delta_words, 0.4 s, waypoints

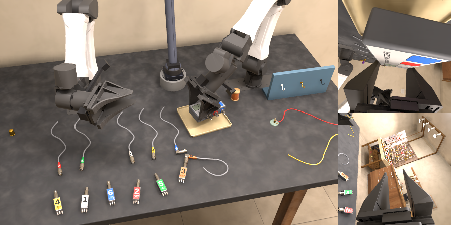R -103 680 734, 94 -10 -33, -14 -99 -9, 36. L 92 868 866, -64 71 -31, 45 1 -89, 60. Camera 939, 0 71 70, 100 0 0

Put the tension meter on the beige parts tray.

R right 0 L left 8 down 25 away 25 tipaway 1 cw 4 tipright 1 close 10
